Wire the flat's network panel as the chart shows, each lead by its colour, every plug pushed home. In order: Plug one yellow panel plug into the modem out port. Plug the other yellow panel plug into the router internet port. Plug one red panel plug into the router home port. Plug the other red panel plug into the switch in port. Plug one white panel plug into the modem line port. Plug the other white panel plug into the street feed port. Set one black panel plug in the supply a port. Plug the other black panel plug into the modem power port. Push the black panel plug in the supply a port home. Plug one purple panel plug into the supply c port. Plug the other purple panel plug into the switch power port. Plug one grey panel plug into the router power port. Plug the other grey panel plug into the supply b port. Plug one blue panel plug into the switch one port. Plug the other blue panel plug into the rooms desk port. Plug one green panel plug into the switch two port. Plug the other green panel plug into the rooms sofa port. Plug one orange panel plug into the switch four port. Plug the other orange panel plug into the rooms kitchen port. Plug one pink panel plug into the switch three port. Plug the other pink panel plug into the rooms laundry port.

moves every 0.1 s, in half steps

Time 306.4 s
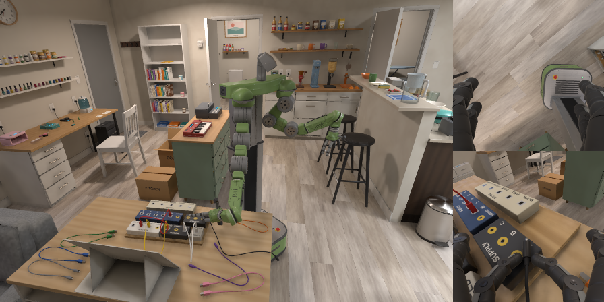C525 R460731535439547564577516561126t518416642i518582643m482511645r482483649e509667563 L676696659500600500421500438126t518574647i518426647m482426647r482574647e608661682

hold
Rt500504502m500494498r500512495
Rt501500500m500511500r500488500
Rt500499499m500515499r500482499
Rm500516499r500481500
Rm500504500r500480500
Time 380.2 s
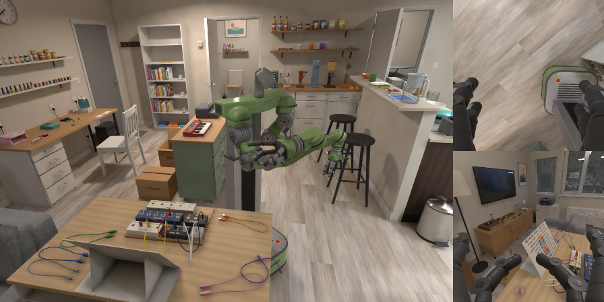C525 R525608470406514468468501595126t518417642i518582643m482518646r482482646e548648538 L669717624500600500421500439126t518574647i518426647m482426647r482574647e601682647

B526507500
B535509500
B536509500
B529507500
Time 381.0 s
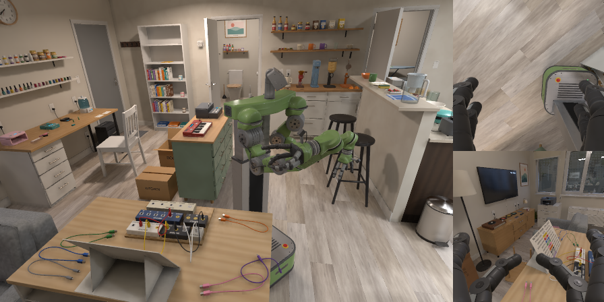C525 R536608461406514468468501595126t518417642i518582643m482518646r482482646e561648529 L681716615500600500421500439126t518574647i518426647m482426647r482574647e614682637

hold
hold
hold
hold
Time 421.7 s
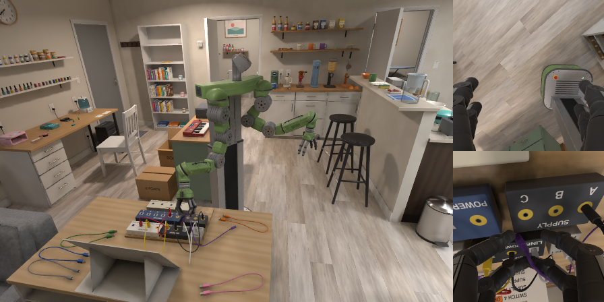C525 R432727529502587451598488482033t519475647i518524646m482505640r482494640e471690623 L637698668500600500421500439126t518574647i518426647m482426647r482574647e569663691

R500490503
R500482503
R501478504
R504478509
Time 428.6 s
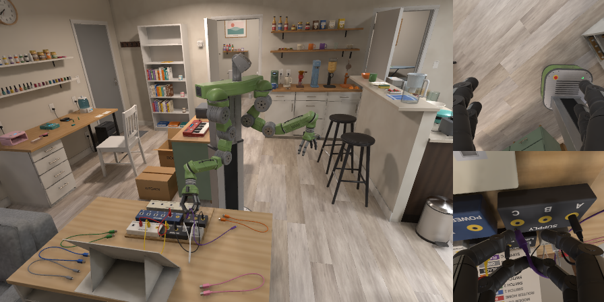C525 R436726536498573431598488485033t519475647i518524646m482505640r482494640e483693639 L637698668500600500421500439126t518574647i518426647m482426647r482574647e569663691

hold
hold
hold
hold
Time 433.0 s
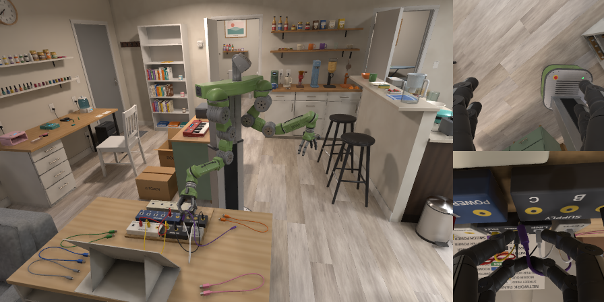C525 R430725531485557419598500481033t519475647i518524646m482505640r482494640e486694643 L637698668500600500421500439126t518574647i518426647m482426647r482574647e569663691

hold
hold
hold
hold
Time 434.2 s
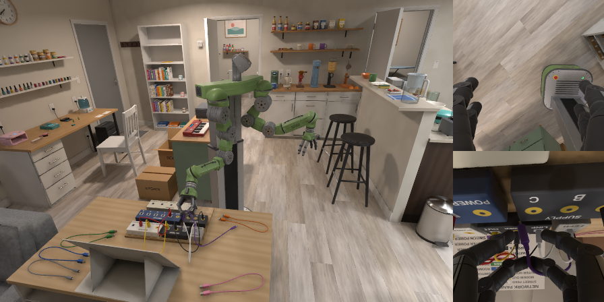C525 R430725531485557419598500481033t519475647i518524646m482505640r482494640e486694643 L637698668500600500421500439126t518574647i518426647m482426647r482574647e569663691

hold
hold
hold
hold
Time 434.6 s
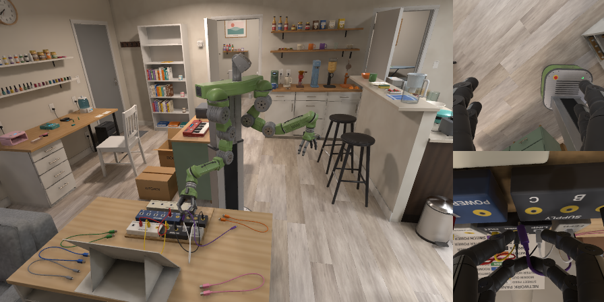C525 R430725531485557419598500481033t519475647i518524646m482505640r482494640e486694643 L637698668500600500421500439126t518574647i518426647m482426647r482574647e569663691

hold
hold
hold
hold
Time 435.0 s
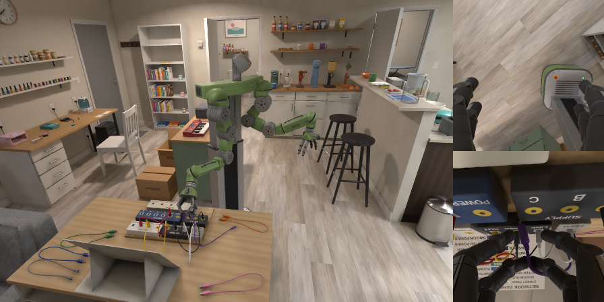C525 R430725531485557419598500481033t519475647i518524646m482505640r482494640e486694643 L637698668500600500421500439126t518574647i518426647m482426647r482574647e569663691

hold
hold
hold
hold
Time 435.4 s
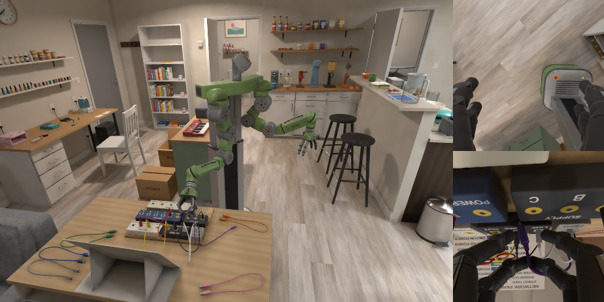C525 R430725531485557419598500481033t519475647i518524646m482505640r482494640e486694643 L637698668500600500421500439126t518574647i518426647m482426647r482574647e569663691

hold
hold
hold
hold
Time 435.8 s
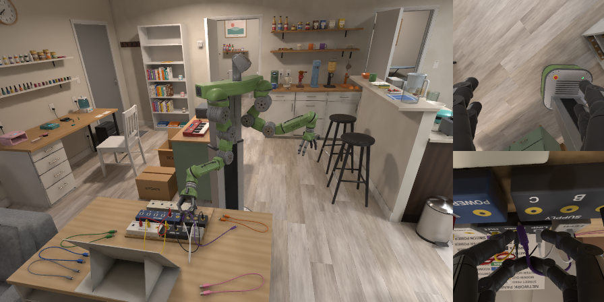C525 R430725531485557419598500481033t519475647i518524646m482505640r482494640e486694643 L637698668500600500421500439126t518574647i518426647m482426647r482574647e569663691

hold
hold
hold
hold
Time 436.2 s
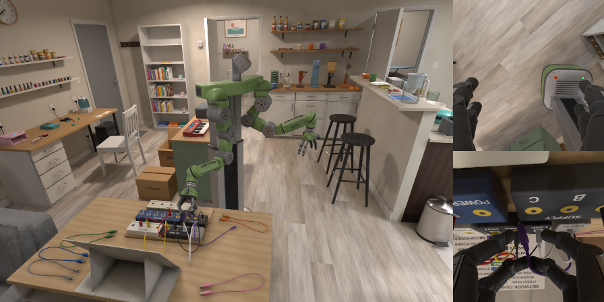C525 R430725531485557419598500481033t519475647i518524646m482505640r482494640e486694643 L637698668500600500421500439126t518574647i518426647m482426647r482574647e569663691

hold
hold
hold
hold
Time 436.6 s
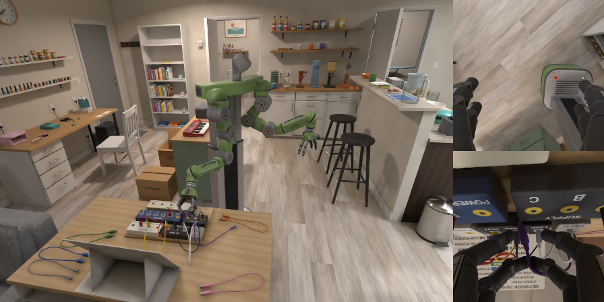C525 R430725531485557419598500481033t519475647i518524646m482505640r482494640e486694643 L637698668500600500421500439126t518574647i518426647m482426647r482574647e569663691

hold
hold
hold
hold
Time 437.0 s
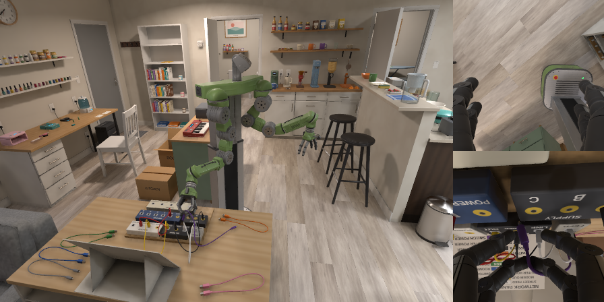C525 R430725531485557419598500481033t519475647i518524646m482505640r482494640e486694643 L637698668500600500421500439126t518574647i518426647m482426647r482574647e569663691

hold
hold
hold
hold
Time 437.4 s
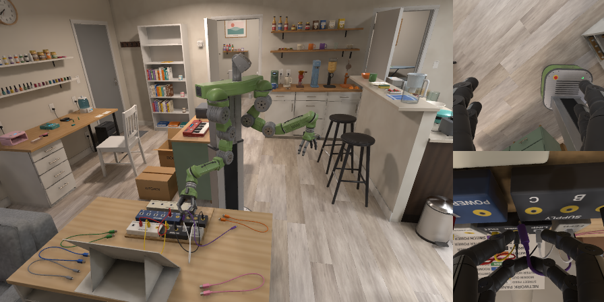C525 R430725531485557419598500481033t519475647i518524646m482505640r482494640e486694643 L637698668500600500421500439126t518574647i518426647m482426647r482574647e569663691

hold
hold
hold
hold
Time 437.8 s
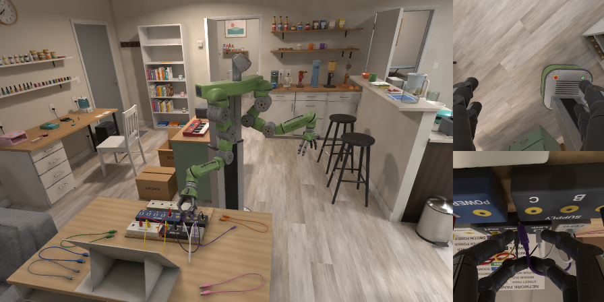C525 R430725531485557419598500481033t519475647i518524646m482505640r482494640e486694643 L637698668500600500421500439126t518574647i518426647m482426647r482574647e569663691

hold
hold
hold
hold
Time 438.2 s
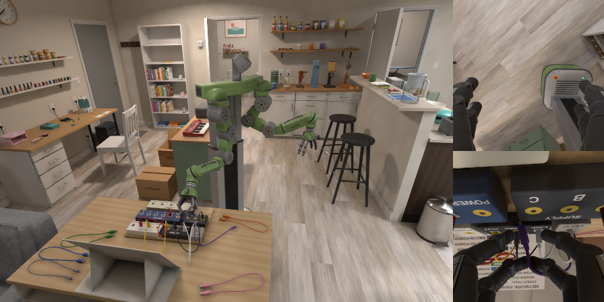C525 R430725531485557419598500481033t519475647i518524646m482505640r482494640e486694643 L637698668500600500421500439126t518574647i518426647m482426647r482574647e569663691

hold
hold
hold
hold
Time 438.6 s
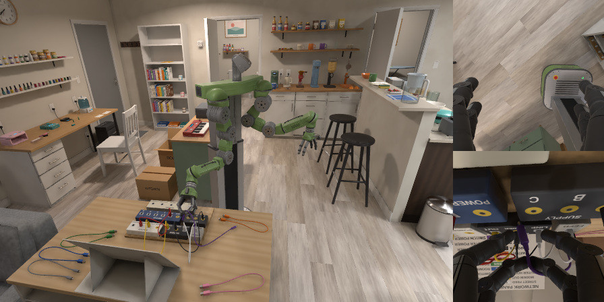C525 R430725531485557419598500481033t519475647i518524646m482505640r482494640e486694643 L637698668500600500421500439126t518574647i518426647m482426647r482574647e569663691

hold
hold
hold
hold
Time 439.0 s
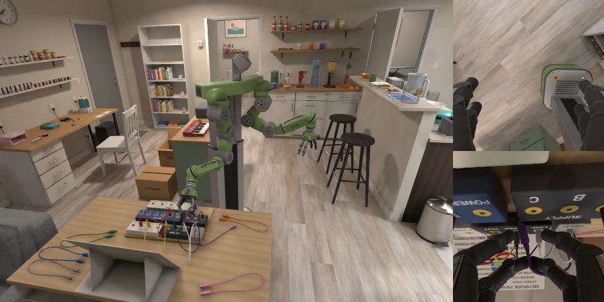C525 R430725531485557419598500481033t519475647i518524646m482505640r482494640e486694643 L637698668500600500421500439126t518574647i518426647m482426647r482574647e569663691

hold
hold
hold
hold
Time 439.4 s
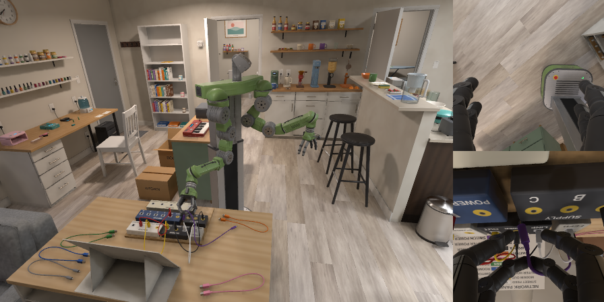C525 R430725531485557419598500481033t519475647i518524646m482505640r482494640e486694643 L637698668500600500421500439126t518574647i518426647m482426647r482574647e569663691

hold
hold
hold
hold
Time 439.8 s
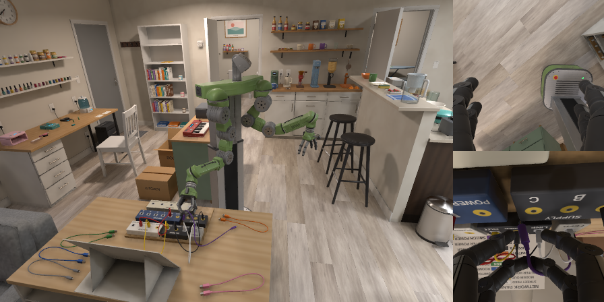C525 R430725531485557419598500481033t519475647i518524646m482505640r482494640e486694643 L637698668500600500421500439126t518574647i518426647m482426647r482574647e569663691

hold
hold
hold
hold
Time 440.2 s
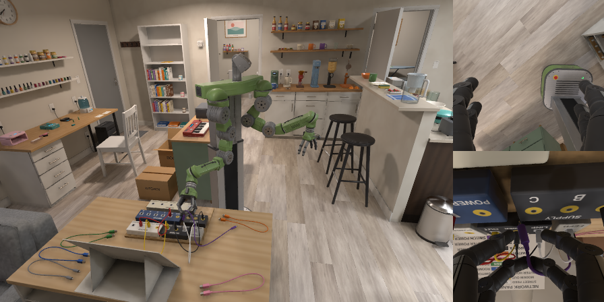C525 R430725531485557419598500481033t519475647i518524646m482505640r482494640e486694643 L637698668500600500421500439126t518574647i518426647m482426647r482574647e569663691

hold
hold
hold
hold
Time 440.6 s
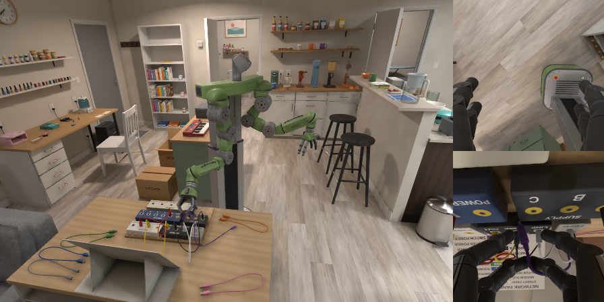C525 R430725531485557419598500481033t519475647i518524646m482505640r482494640e486694643 L637698668500600500421500439126t518574647i518426647m482426647r482574647e569663691

hold
hold
hold
hold
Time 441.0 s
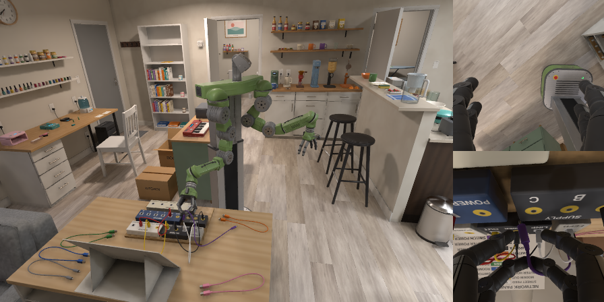C525 R430725531485557419598500481033t519475647i518524646m482505640r482494640e486694643 L637698668500600500421500439126t518574647i518426647m482426647r482574647e569663691

hold
hold
hold
hold
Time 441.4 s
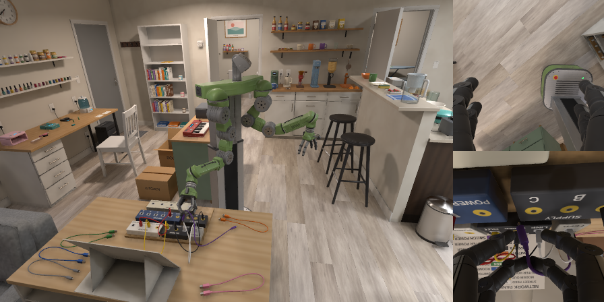C525 R430725531485557419598500481033t519475647i518524646m482505640r482494640e486694643 L637698668500600500421500439126t518574647i518426647m482426647r482574647e569663691

hold
hold
hold
hold
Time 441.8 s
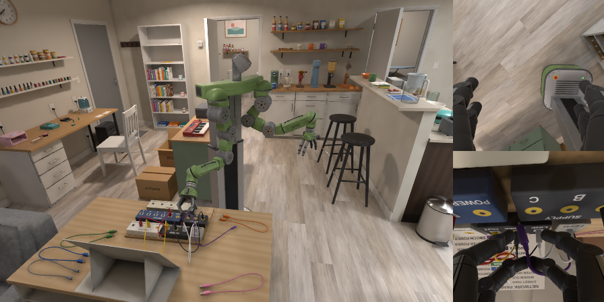C525 R430725531485557419598500481033t519475647i518524646m482505640r482494640e486694643 L637698668500600500421500439126t518574647i518426647m482426647r482574647e569663691

hold
hold
hold
hold
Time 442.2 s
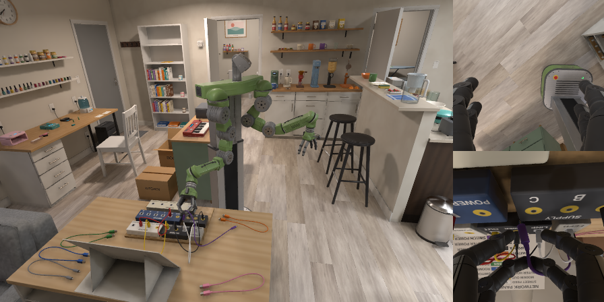C525 R430725531485557419598500481033t519475647i518524646m482505640r482494640e486694643 L637698668500600500421500439126t518574647i518426647m482426647r482574647e569663691

hold
hold
hold
hold
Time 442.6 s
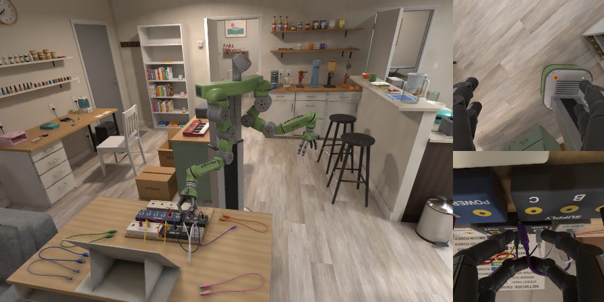C525 R430725531485557419598500481033t519475647i518524646m482505640r482494640e486694643 L637698668500600500421500439126t518574647i518426647m482426647r482574647e569663691

hold
hold
hold
hold
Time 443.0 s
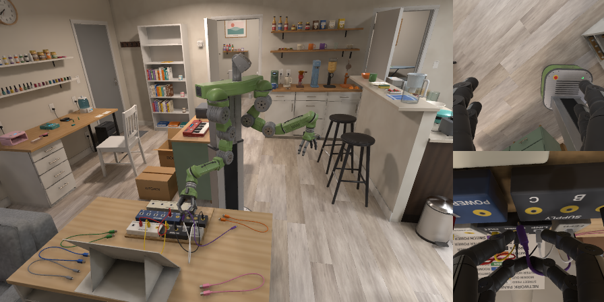C525 R430725531485557419598500481033t519475647i518524646m482505640r482494640e486694643 L637698668500600500421500439126t518574647i518426647m482426647r482574647e569663691

hold
hold
hold
hold
